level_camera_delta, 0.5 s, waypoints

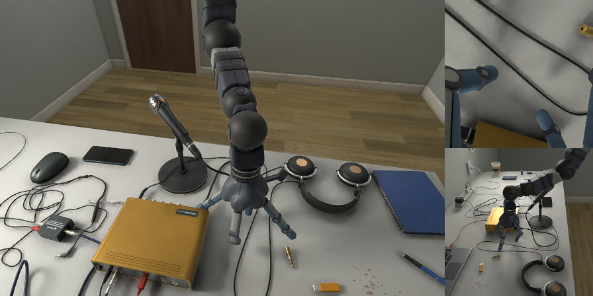R 49 534 347, 2 99 -13, -36 -12 -92, 70, tips 0 -43 146, 110 0 133, 0 43 147, -113 0 131. Base. Camera 570, 0 65 76, 100 0 0

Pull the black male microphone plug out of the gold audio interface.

R494496472497507498500t500500500i504500496m500500499r497502498
